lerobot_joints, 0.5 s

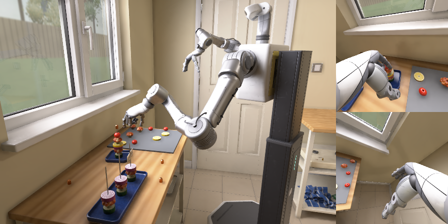R joints 91 50 -58 111 -111 96 -103, 560 -58 430, 0 0 -100, 100 0 0, 104, tips 9 -10 133, 25 112 135, 7 113 135, -11 113 131. L joints -8 48 -1 127 12 -86 98, 503 519 174, 39 -16 -91, -37 -93 0, 48, tips 11 -7 134, 16 -95 136, 7 -47 80, -11 -43 71. Torso joints 788. Base. Camera -396 1192 536, 67 -70 -26, -73 -69 -1
{"right_j1.pos": 90.9, "right_j2.pos": 50.3, "right_j3.pos": -58.1, "right_j4.pos": 111.1, "right_j5.pos": -110.9, "right_j6.pos": 95.8, "right_j7.pos": -103.5, "right_grip.pos": 100, "right_thumb_x.pos": 8.8, "right_thumb_y.pos": -10.0, "right_thumb_z.pos": 133.1, "right_index_x.pos": 24.9, "right_index_y.pos": 112.2, "right_index_z.pos": 134.9, "right_middle_x.pos": 6.5, "right_middle_y.pos": 112.7, "right_middle_z.pos": 135.3, "right_ring_x.pos": -11.4, "right_ring_y.pos": 113.1, "right_ring_z.pos": 131.3, "left_j1.pos": -7.8, "left_j2.pos": 48.4, "left_j3.pos": -0.8, "left_j4.pos": 127.2, "left_j5.pos": 11.9, "left_j6.pos": -85.9, "left_j7.pos": 98.4, "left_grip.pos": 46, "left_thumb_x.pos": 11.4, "left_thumb_y.pos": -6.8, "left_thumb_z.pos": 133.6, "left_index_x.pos": 16.3, "left_index_y.pos": -94.6, "left_index_z.pos": 135.8, "left_middle_x.pos": 6.6, "left_middle_y.pos": -47.0, "left_middle_z.pos": 79.7, "left_ring_x.pos": -10.9, "left_ring_y.pos": -43.5, "left_ring_z.pos": 71.2, "t1.pos": 787.5, "forward.pos": 0.0, "left.pos": 0.0, "turn_left.pos": 0.0}

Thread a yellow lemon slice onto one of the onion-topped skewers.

{"right_j1.pos": 91.0, "right_j2.pos": 50.3, "right_j3.pos": -58.1, "right_j4.pos": 111.1, "right_j5.pos": -110.8, "right_j6.pos": 95.8, "right_j7.pos": -103.4, "right_grip.pos": 100, "right_thumb_x.pos": 8.8, "right_thumb_y.pos": -9.9, "right_thumb_z.pos": 133.1, "right_index_x.pos": 24.9, "right_index_y.pos": 112.2, "right_index_z.pos": 134.9, "right_middle_x.pos": 6.5, "right_middle_y.pos": 112.7, "right_middle_z.pos": 135.4, "right_ring_x.pos": -11.4, "right_ring_y.pos": 113.0, "right_ring_z.pos": 131.4, "left_j1.pos": 6.6, "left_j2.pos": 42.3, "left_j3.pos": -12.5, "left_j4.pos": 105.8, "left_j5.pos": 5.5, "left_j6.pos": -77.3, "left_j7.pos": 99.6, "left_grip.pos": 46, "left_thumb_x.pos": 11.3, "left_thumb_y.pos": -7.1, "left_thumb_z.pos": 133.6, "left_index_x.pos": 16.3, "left_index_y.pos": -94.8, "left_index_z.pos": 135.8, "left_middle_x.pos": 7.2, "left_middle_y.pos": -47.0, "left_middle_z.pos": 79.5, "left_ring_x.pos": -10.9, "left_ring_y.pos": -43.4, "left_ring_z.pos": 70.7, "t1.pos": 786.8, "forward.pos": 0.0, "left.pos": 0.0, "turn_left.pos": 0.0}
